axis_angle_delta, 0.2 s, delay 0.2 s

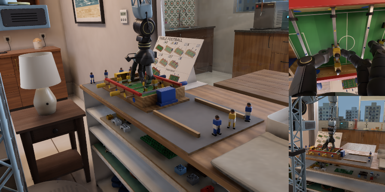R 614 -43 85, 2 11 -99, 6 99 11, 15, tips 0 -21 175, 30 94 176, 0 18 177, -30 99 175. Base. Camera 53 -1098 420, 44 84 -32, 88 -48 -6

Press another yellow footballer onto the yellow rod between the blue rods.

position: 0.0 0.0 -0.1; gripper: 1.8; thumb: 0.0 -0.1 0.0; index: 0.0 0.0 0.0; middle: 0.0 0.1 0.1; ring: 0.0 0.0 0.0
base: 0.0 0.0 0.0
